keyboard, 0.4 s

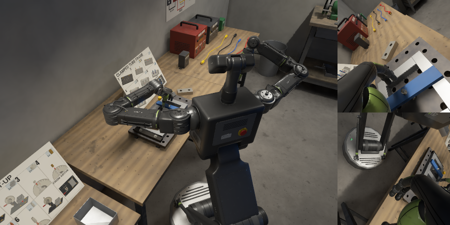R 428 818 1297, -4 89 44, -49 37 -79, 50, tips 15 14 124, 24 79 126, 7 79 126, -10 40 66, -21 39 59. L -5 961 1209, -2 100 8, -49 6 -87, 66, tips 15 -6 124, 24 -88 125, 6 -87 126, -10 -40 65, -21 -39 58. Base. Camera 1892, 0 65 76, 100 -1 0

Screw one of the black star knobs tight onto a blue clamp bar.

R> s1 L> a79 r32 s27 i11 q4 j4 z2 little -1 0 1
